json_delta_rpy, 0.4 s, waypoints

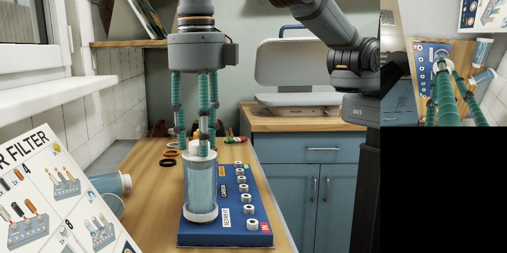R 691 0 1035, 0 0 -100, 98 21 0, 50. Base. Camera 982 476 1207, -48 -84 -24, -86 50 -3

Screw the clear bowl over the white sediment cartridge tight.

{"arm": {"position": {"x": 0.0, "y": 0.2, "z": -2.0}, "rotation": {"roll": 0.0, "pitch": -0.2, "yaw": 0.0}, "grip": 0.21}}
